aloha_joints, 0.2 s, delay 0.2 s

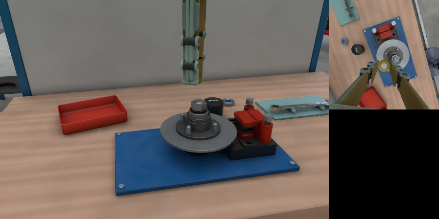R joints 34 38 94 0 48 -97, 700 -456 184, -1 1 -100, -89 46 1, 40. Torso joints 145. Camera 144 -305 372, 89 -14 -44, -16 -99 -3
[0.598, 0.665, 1.645, 0.002, 0.840, -1.694, 0.23, 0.145]

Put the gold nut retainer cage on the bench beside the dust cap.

[0.545, 0.765, 1.479, 0.002, 0.899, -1.064, 0.21, 0.145]
